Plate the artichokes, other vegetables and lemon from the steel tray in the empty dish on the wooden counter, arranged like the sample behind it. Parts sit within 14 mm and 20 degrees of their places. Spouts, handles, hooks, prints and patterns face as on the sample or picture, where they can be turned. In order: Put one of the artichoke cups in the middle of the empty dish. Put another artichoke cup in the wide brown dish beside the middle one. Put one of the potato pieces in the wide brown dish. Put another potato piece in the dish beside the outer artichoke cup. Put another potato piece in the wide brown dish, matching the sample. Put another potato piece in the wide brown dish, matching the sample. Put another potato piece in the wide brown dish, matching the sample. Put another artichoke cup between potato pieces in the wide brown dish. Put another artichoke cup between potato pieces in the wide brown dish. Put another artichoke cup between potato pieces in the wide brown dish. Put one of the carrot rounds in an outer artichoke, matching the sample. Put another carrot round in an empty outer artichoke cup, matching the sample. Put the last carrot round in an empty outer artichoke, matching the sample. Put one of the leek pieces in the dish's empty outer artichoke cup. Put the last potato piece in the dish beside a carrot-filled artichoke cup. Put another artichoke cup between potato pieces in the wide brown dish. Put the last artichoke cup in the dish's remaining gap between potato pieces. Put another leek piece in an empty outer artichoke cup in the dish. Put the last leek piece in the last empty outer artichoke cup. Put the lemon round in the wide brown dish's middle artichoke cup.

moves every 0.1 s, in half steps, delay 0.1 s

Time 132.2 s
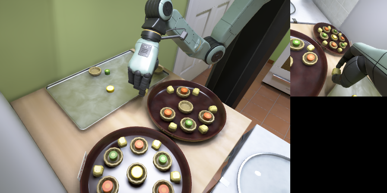C545 R508606367498600497466496406011t520534649i521575650m508553581r487550571e578598427

R554526486498480499500
R530528490500484497500
R514520495500492497500
hold
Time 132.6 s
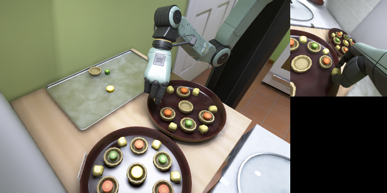C545 R519612364499600497479497402011t520534649i521575650m508553581r487550571e586601428

hold
hold
R500518500
R500536500
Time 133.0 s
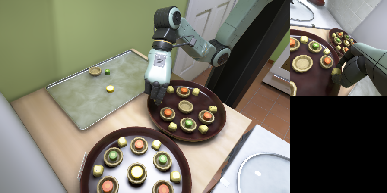C545 R519612364499600496479496402011t520534649i521575650m508553581r487550571e586602428

R500538500
R500528500t500504499i500496499
R500516500t500501500i500499500
R500508500t500499500i500501500
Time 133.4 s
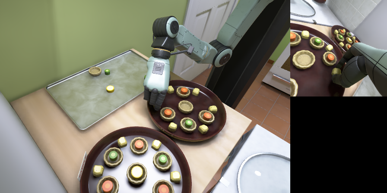C545 R519620364500600496479496402011t520534649i521575650m508553581r487550571e589603430

R500504500
Rt500499500i500501500
Rt500499500i500501500
Rt500497500i499503500
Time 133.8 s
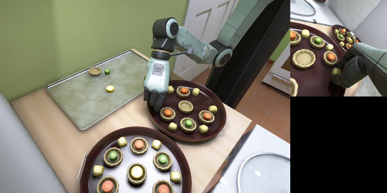C545 R519620364499600496479496402013t519533649i521577650m508553581r487550571e589603430

Rt500495500i499507500m500500502r500499503
Rt500496500i499506500m500501504r500499506
Rt500498500m499501504r500499506
R500496500m499501504r500499505
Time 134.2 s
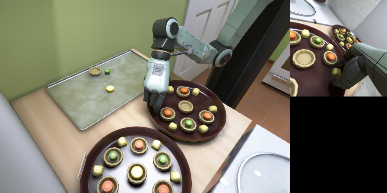C545 R519620364499600496479496402021t519528649i520583650m508553583r487549575e589603430

R500480500
R501460506m500500503r500500502
R501448528500510500500
R503448555500520500500m500500502r500500501
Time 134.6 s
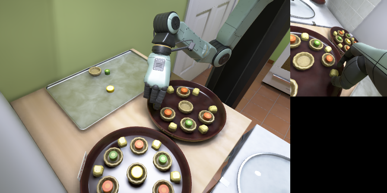C545 R519614365499600496478496403022t519528649i520584650m508553587r487548579e588603429

R505460582500526500500t500496500i499504500m500500502
R504476602501528498500t500493500i499507500m500499502
R505490611501528498500t500490500i499510500
R505496611503528500500t500489500i500511500
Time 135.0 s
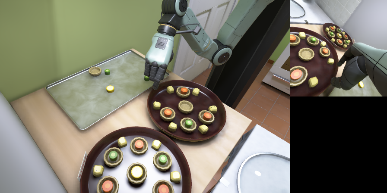C545 R520607384498600496459496409028t519523649i519589650m508553589r487548579e591604435

R505502611503530500500t500489500i500510500
R505506611501530498500
R504508599501530498500
R503512584503528500500
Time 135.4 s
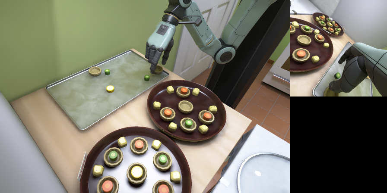C545 R521607408498600496440495420046t519512649i519600650m508552590r487548579e600607443

R503518561503524500500
R502520537503518500500
R501514516503510500500
hold
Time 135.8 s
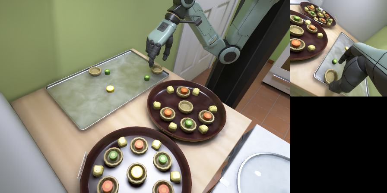C545 R522610420497600497427496431046t519511649i519601650m508552590r487548579e608608445

R500500500
hold
R500504500
R502524501
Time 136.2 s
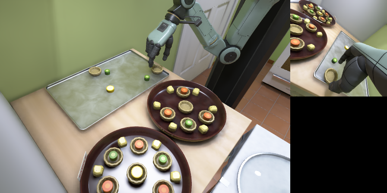C545 R521611420497600498427496432046t519511649i519601650m508552590r487548579e608608445

R502542501
R500542500
R500534500t500503500
R500522500t500506500i500497500
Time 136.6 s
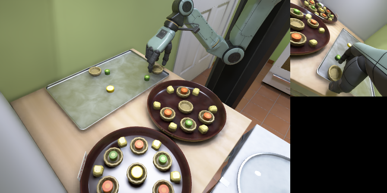C545 R522619420498600498427497431046t519511649i519601650m508552590r487548579e613609445

R502514501
Rt500505500
Rt500504500i500497500
Rt500504500i500496500
Rt500504500i500496500
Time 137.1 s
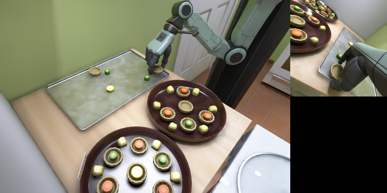C545 R522621420497600498427496432038t519518649i519598650m508552590r487548579e616609445

Rt500499500i500495500
Ri500494500
R498500499i500494500
Ri500493500
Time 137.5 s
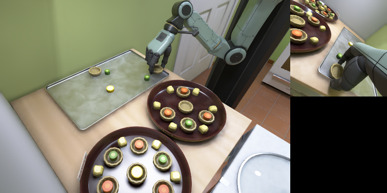C545 R522621420497600498427496432035t519518649i519592651m508552589r487548579e616609445

Rt501504499i501495499m500500499r500500499
Rt501506499i501494498m500500496r500500497
R502484501t501508499i501493498r500500496
R503464500t500506500m500500496
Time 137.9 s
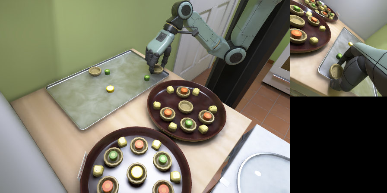C545 R522621420497600498427496432032t519519648i520589650m508552588r487548578e615609445

R513448487500488500500m500500496r500500497
R526440470500470500500m500500496r500500497
R543448448500462500500i500495500m500500497r500501497
R561464431500462497500m500501498
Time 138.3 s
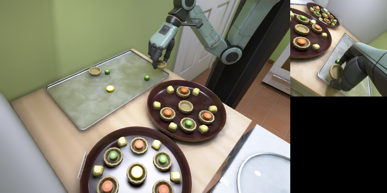C545 R525611417497600497435496424031t519520649i520588649m508552582r487548574e609609445

R570480423500470497500
R573490420498480499500r500501499
R573496420498488499500
R570500423
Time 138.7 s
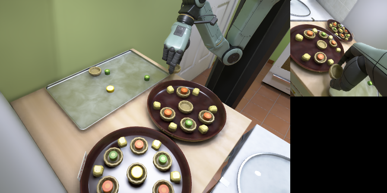C545 R541605399498600498454497411032t519520649i519588650m508553580r487550572e612609443

R568504426
R565506429
R561510431
R556516437
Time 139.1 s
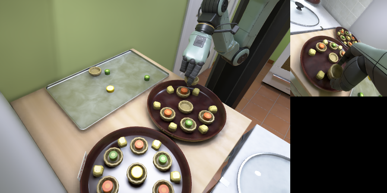C545 R554606384498600498455497411032t519520649i519588650m508553580r487550572e618609444

R545522449
R530528468
R514524485
R504512495
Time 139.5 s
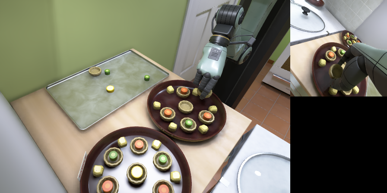C545 R564610373498600498455497411032t519520649i519588650m508553580r487550572e623609447

hold
R500500500
hold
R500508500
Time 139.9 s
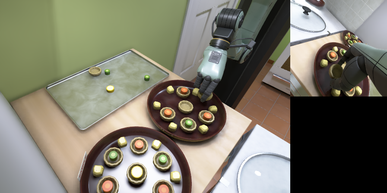C545 R564612373499600497455497411032t519520649i519588650m508553580r487550572e624609448

R500526497
R500536497
R500534500
R500524500t500503500i501497500
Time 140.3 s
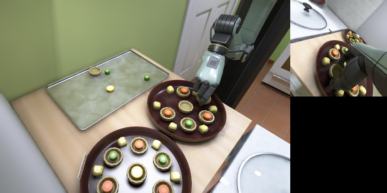C545 R564618372499600497455497411032t519520649i519588650m508553580r487550572e627609451

R500514500t500501500i500499500
R500506500t500499500i500501500
hold
Rt500499500i500501500
Rt500498500i500501500
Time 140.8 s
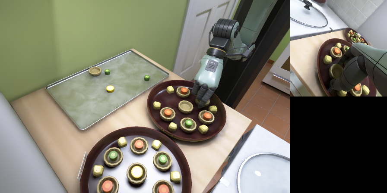C545 R564620372499600497455497411034t519518649i519590650m508553580r487550572e629609452

Rt500495500i500505500
Rt500495500i500507500m500499504r500499504
Rt500498500i500505500m500499506r500499506
Rt500501500m500500507r500499506
R500490500m500500505r500499504
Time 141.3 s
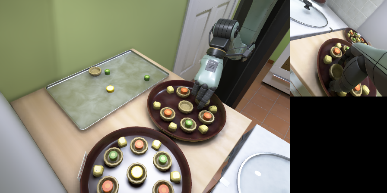C545 R564620372499600497455497411041t519514649i519596650m508552585r487549576e629609452

R499472502
R486456505500502500500t500501500
R463448512502506501500m500500501r500500501
R437452519503506502500t500497500i500503500
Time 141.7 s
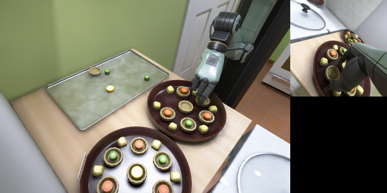C545 R562613373498600497454496411039t519516649i519596650m508552589r487548579e626609450

R415466528503508502500t500495500i500505500
R400480534503508502500
R396490536504508505500
R395496535504510505500
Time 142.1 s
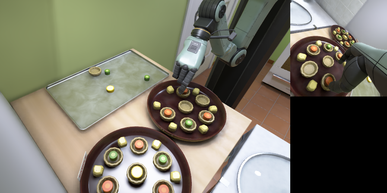C545 R542607380496600499449497414046t519512649i519600650m508552590r487548580e613609440

R397500534504510505500
R396500536504510505500
R396500536504510505500
R396500533504508505500
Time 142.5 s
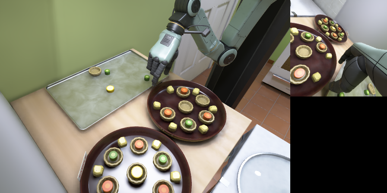C545 R519606388494600501443497418046t519511649i519601650m508552590r487548580e599606437

R396500533504508505500
R396500533504510505500
R396500533504510505500
R396502533504508505500
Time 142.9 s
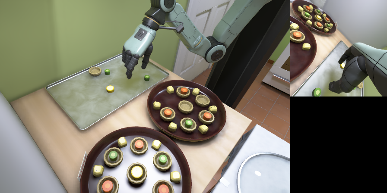C545 R495606396491600504437498422046t519511649i519601650m508552590r487548580e584602436

R397502534504510505500
R396502536502510507500
R396502533502508507500
R403504531502508507500
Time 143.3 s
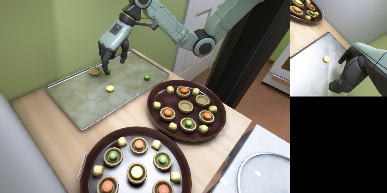C545 R472607404489599507432498426046t519511649i519601650m508552590r487548580e570595437

R414510527502510507500
R431514520504510505500
R455518513504508505500
R475518506
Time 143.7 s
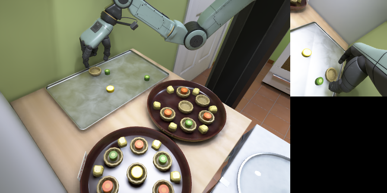C545 R454609410488599510428498431046t519511649i519601650m508552590r487548580e559588438

R490510500
hold
hold
hold
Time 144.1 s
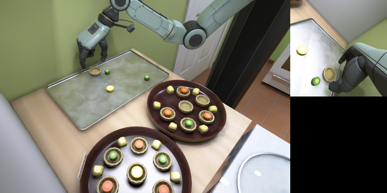C545 R452610411486599510427497432046t519511649i519601650m508552590r487548580e557587438

hold
R501524498
R501546498
R501546498
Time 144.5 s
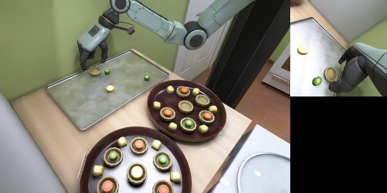C545 R452614411486599510427497432046t519511649i519601650m508552590r487548580e558588438

R500534500t500502500i500499500
R502522501t500505500i500496500
R502512501
Rt500504500i500496500
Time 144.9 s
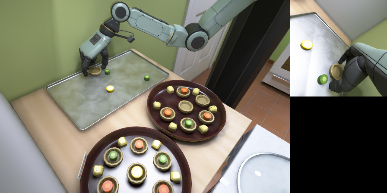C545 R452621411486598510427497432042t519514649i519598650m508552590r487548580e561589438

R500502500t500504500i500495500
Rt500504500i500495500
Rt500504500i500494500
Rt500504500i500494500
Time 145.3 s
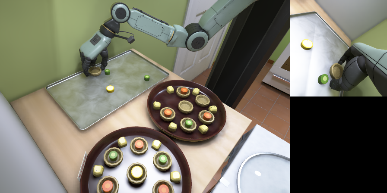C545 R452621411486598510427497432035t519519649i519593650m508552590r487548580e561590438

Rt500504500i500494500
R501496498t500501499i500497499
R501480498t501505499i501494499m500500497r500500498
R504460498502502501500i501495499m500500496r500500496
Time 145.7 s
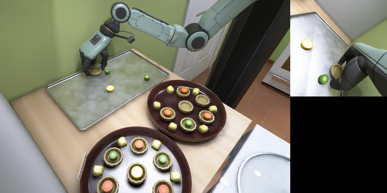C545 R452621411486599510427497432032t519519649i519590650m508552589r487548580e561590438

R519444492502508501500t501506500i501495500
R540440481500514500500t500506500m500500496r500500496
R564452466500518500500m500500496r500500497
R582470460500522500500m500500496r500501497
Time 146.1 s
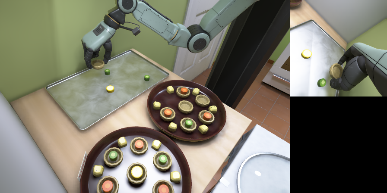C545 R459609408486598511422496437031t520521649i520589650m508552584r487548575e562590436

R593484456501522498500
R594492454501522498500
R594498454500522497500i500494499m500501499r500501498
R594500454500522497500
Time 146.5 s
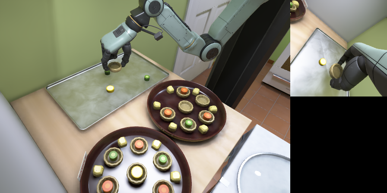C545 R481605397488598514412496453031t520521649i520589650m508553581r487549572e579599430

R594502454501520498500
R597502454501520498500
R596502455501522498500
R594502454501522498500
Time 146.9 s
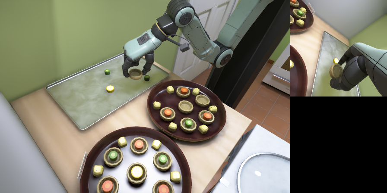C545 R500605388490598515406496466031t520521649i519589650m508553580r487550571e589603428

R594506454500522497500
R591510454500522497500
R582516460501520498500
R569520467501520498500
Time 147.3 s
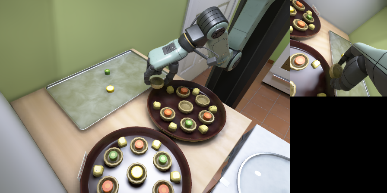C545 R520607378493598516402496483031t520521649i519589650m508553580r487550571e599605425

R546526477501518498500
R525528487500514497500
R511518496
hold
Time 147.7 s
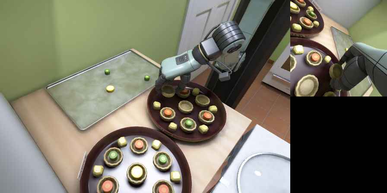C545 R529612374495598517400496495031t520521649i519589650m508553580r487550571e605606425

R500500500500500500500
hold
R498502499
R498518499
R498534499
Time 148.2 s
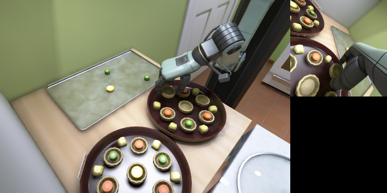C545 R529613374495598517400496495031t520521649i519589650m508553580r487550571e605606425

R499536502
R499528502t500504499i501496499
R500516500t500501500i500499500
R500508500t500499500i500501500
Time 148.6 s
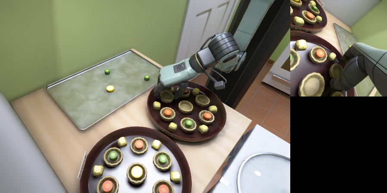C545 R529620374496598517400497495032t520520649i519589650m508553580r487550571e607607428

hold
Rt500499500i500501500
Rt500499500i500501500
Rt500497500i500503500
Rt500494500i500507500m500500503r500499503
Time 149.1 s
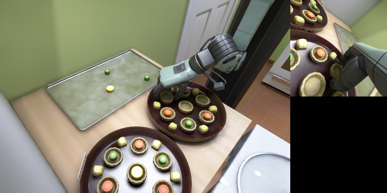C545 R528621374496598517400496495034t519519649i519591650m508553580r487550571e608607429

Rm500499506r500499505
Rt500498500m500499506r500499506
R500496500m500500505r500499505
R500480500m500500503r500499504
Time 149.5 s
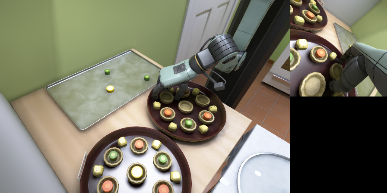C545 R529621374496598517400496495042t519514649i519598650m508552586r487549576e608607429

R498460503500498500500m500500502
R489448517496488499500
R480448535494480498500t500502500i500498500m500500501
R471460554492476497500t500505500i500495500
